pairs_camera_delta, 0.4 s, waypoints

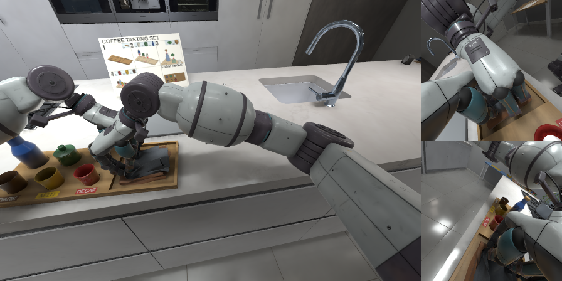R -260 85 497, 0 75 66, -99 8 -9, 0, tips 19 47 153, 29 69 154, 6 66 155. L -269 35 549, 1 74 67, -99 9 -9, 0, tips 23 -49 153, 31 -67 155, 6 -63 154. Base. Head 0 42. Camera 1363, 0 -74 -67

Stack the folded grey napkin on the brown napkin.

R: position x=+0 y=+0 z=+0 rotation rx=+0.1 ry=-0.1 rz=-0.6 grip=+24 thumb thumb_x=+2 thumb_y=-13 thumb_z=+0 index index_x=+0 index_y=+12 index_z=+1 middle middle_x=+0 middle_y=+15 middle_z=+0 | L: position x=+1 y=+0 z=+0 rotation rx=+0.1 ry=-0.7 rz=+0.1 grip=+24 thumb thumb_x=-2 thumb_y=+15 thumb_z=+0 index index_x=-1 index_y=-14 index_z=-1 middle middle_x=+0 middle_y=-18 middle_z=+1 | base forward=+0 left=+0 turn_left=+0.0
